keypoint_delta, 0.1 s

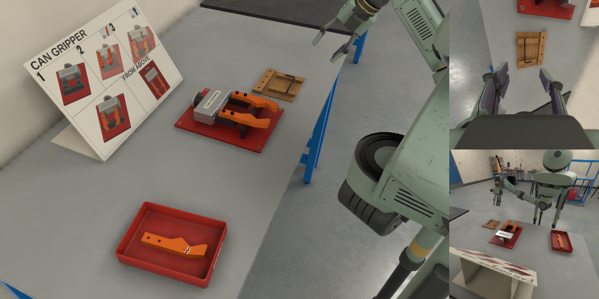R 285 542 947, -45 87 21, -79 -49 37, 60. Base. Camera 712, -1 71 70, 100 2 0

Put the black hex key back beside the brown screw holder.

done
